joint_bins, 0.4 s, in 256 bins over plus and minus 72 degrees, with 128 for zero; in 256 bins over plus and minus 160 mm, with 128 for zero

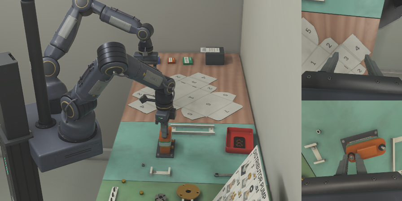R joints 68 25 56 118 -49 51 -119, 364 -336 966, 4 6 -100, 69 72 7, 18. L joints -10 42 22 86 -35 69 -80, 490 42 1043, 0 0 -100, -82 57 0, 65. Torso joints 579. Base. Camera -436 -1711 1911, 42 79 -45, 87 -49 -3

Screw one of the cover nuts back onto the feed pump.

140 137 145 128 119 136 53 0 128 128 128 128 128 128 128 151 128 128 128 128
